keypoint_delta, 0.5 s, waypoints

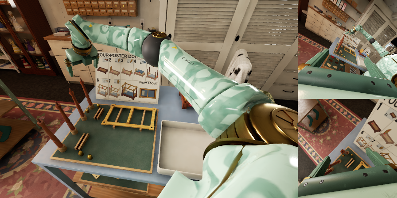R -313 278 556, -36 87 33, 68 1 73, 110. L -479 177 -198, 21 14 97, 92 -36 -15, 110. Base. Head -48 40. Camera 545, 0 64 77, 100 0 0

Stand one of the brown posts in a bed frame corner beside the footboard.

R467513496498498500498498500 L500500500501499499501499499 B500500500
